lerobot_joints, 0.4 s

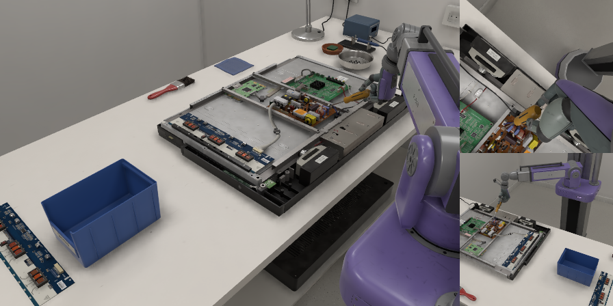R joints 55 89 75 14 -79 124, 468 -468 971, 81 0 -59, -59 0 -81, 2, tips 16 31 121, 16 64 122, 7 32 70, -8 29 65, -17 31 57. Torso joints 689. Camera -45 626 1596, 57 -56 -59, -71 -70 -2
{"j1.pos": 54.5, "j2.pos": 89.1, "j3.pos": 74.8, "j4.pos": 13.8, "j5.pos": -79.2, "j6.pos": 124.2, "grip.pos": 2, "thumb_x.pos": 15.8, "thumb_y.pos": 31.4, "thumb_z.pos": 121.3, "index_x.pos": 16.0, "index_y.pos": 63.7, "index_z.pos": 122.5, "middle_x.pos": 6.9, "middle_y.pos": 32.5, "middle_z.pos": 70.1, "ring_x.pos": -7.8, "ring_y.pos": 28.7, "ring_z.pos": 64.5, "little_x.pos": -16.9, "little_y.pos": 30.8, "little_z.pos": 57.0, "t1.pos": 688.5}

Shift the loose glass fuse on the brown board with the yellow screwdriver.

{"j1.pos": 54.4, "j2.pos": 89.1, "j3.pos": 75.6, "j4.pos": 13.7, "j5.pos": -79.2, "j6.pos": 124.3, "grip.pos": 0, "thumb_x.pos": 18.9, "thumb_y.pos": 62.3, "thumb_z.pos": 106.3, "index_x.pos": 21.9, "index_y.pos": 28.8, "index_z.pos": 107.5, "middle_x.pos": 6.9, "middle_y.pos": 32.4, "middle_z.pos": 69.9, "ring_x.pos": -8.1, "ring_y.pos": 28.9, "ring_z.pos": 63.0, "little_x.pos": -16.4, "little_y.pos": 31.0, "little_z.pos": 58.1, "t1.pos": 688.6}
